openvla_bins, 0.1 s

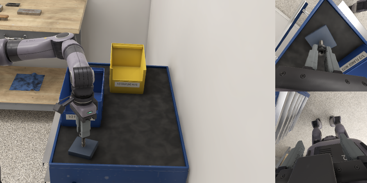R -528 -16 1060, -7 83 56, -68 36 -63, 94. L -180 130 1171, -7 83 55, -55 -49 68, 20. Camera 858, 7 -83 -55

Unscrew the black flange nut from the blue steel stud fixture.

128 128 128 128 128 128 255 128 128 128 131 90 103 0
